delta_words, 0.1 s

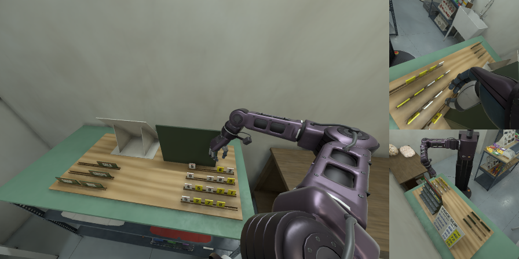R 111 453 369, 22 98 -1, -97 21 -13, 18, tips 13 25 105, 20 55 105, 5 55 105, -9 34 55, -18 33 50. Base. Camera 684, 0 63 78, 100 0 0

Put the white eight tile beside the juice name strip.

R right 7 down 35 near 11 tipaway 1 ccw 19 tipright 1 close 1t501499499i500500500m500500500r500500499l499500499 B500500500
